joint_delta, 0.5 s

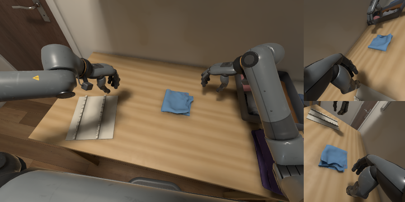R joints 22 33 -9 110 58 -90 -25, 562 -197 113, -1 -4 -100, 53 85 -4, 46, tips 17 16 123, 26 78 124, 6 78 124, -15 78 121. L joints 41 105 -59 143 59 -34 40, 465 226 146, 1 0 -100, -86 50 -1, 18, tips 17 -30 123, 25 -63 124, 6 -64 124, -14 -64 121. Torso joints 596. Base. Head 8 55. Camera 122 10 580, 57 8 -82, 14 -99 0

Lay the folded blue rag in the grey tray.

R533450413485501506452501t500500500i500500500m500500500r500500500 L500500500500500501500499t500500500i500500500m500500500r500500500 B500500500
